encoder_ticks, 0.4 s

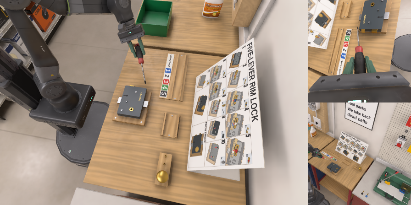R joints -47 21 94 -34 71 -42, 474 191 1018, 37 -39 -84, -92 -27 -28, 32. Torso joints 367. Base. Camera 681 -397 1672, -12 46 -88, 98 18 -4
1514,2282,3115,1657,2857,1566,32,367,0,0,2048

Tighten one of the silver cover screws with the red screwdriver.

1697,2100,3154,1864,2686,1551,0,367,0,0,2048
